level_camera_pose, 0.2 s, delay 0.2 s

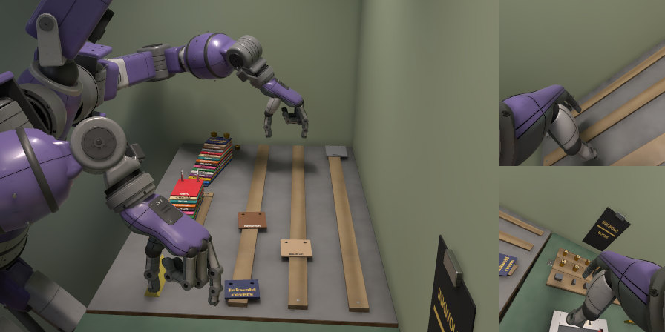R -88 436 690, 0 100 0, 93 0 -36, 49, tips 15 3 125, 15 90 125, 6 44 74, -10 40 66. L 93 445 1421, 1 100 1, -100 1 8, 49, tips 15 -3 124, 15 -90 125, 6 -43 74, -10 -41 66. Base. Camera 558, 0 35 94, 100 0 0
R478609422500600500593500464049t500500500i500500500m500500500r500500500 L523611605501600501400501508049t500500500i500500500m500500500r500500500 B500500500

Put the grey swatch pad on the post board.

Rt500499500m500499500 L541613624502600501400502508049t500501500
